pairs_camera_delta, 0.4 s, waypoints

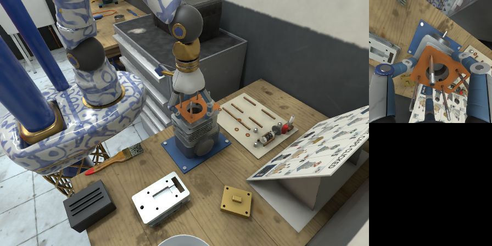R 16 -43 617, 5 67 74, 82 -45 35, 87, tips 0 -40 146, 51 25 148, -52 26 147. Base. Camera 622, -4 -68 -73

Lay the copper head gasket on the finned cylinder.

position x=+0 y=+11 z=+13 grip=-15 thumb thumb_x=+0 thumb_y=+1 thumb_z=-1 index index_x=-18 index_y=-4 index_z=+0 middle middle_x=+17 middle_y=-3 middle_z=+0 | base forward=+0 left=+0 turn_left=+0.0
